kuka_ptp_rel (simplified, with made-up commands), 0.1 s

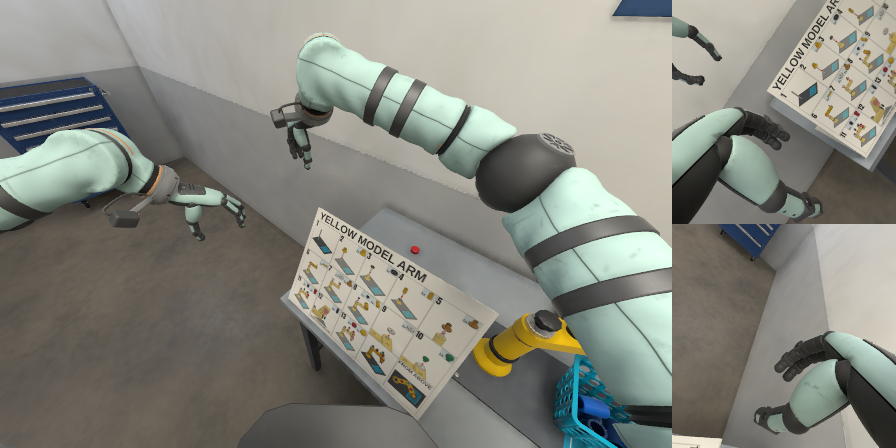R joints 102 22 -59 66 97 -90 63, 566 91 392, 0 0 -100, 86 50 0, 40, tips 13 13 104, 20 66 105, 5 66 105. L joints 55 86 -38 118 123 -71 10, 431 248 307, 0 0 -100, -57 82 0, 64, tips 13 -1 104, 20 -78 106, 5 -78 106. Torso joints 300. Base. Head 2 40. Camera 115 5 633, 72 2 -70, 3 -100 0

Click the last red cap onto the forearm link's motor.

R: PTP_REL {A1 -1.46, A2 2.48, A3 -0.12, A4 3.49, A5 -0.29, A6 -0.06, A7 1.20}
R: GRIP(45.9)
L: PTP_REL {A1 0.04, A2 -0.03, A3 -0.02, A4 0.01, A5 -0.02, A6 -0.02, A7 0.05}
L: GRIP(64.6)
